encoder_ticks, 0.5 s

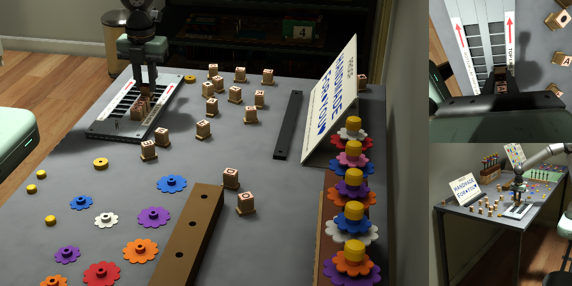R joints -34 16 -12 110 4 55 110, 455 186 70, 0 0 -100, 100 0 0, 23. Torso joints 538. Base. Camera 925 -948 668, -22 82 -53, 97 24 -3
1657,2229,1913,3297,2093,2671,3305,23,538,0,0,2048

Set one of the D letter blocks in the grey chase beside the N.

1661,2250,1916,3317,2099,2629,3299,0,539,0,0,2048
